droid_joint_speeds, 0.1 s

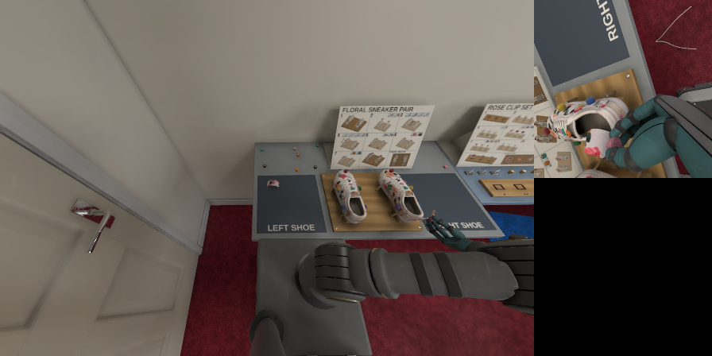R joints 98 44 9 92 45 68 36, 228 -410 951, 93 37 -7, 0 -19 -98, 10, tips 12 26 105, 20 48 106, 5 50 105. Torso joints 576. Base. Head 0 56. Camera 10 157 1536, 56 0 -83, 0 -100 0

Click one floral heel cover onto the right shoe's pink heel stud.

[0.01, 0.40, -0.14, 0.03, 0.29, 0.01, 0.73, 1.00, 0.000, 0.000, 0.000, 0.000, 0.000, 0.000, 0.000, 0.000, 0.000, 0.000, 0.000, 0.000, 0.00, 0.00, 0.00]
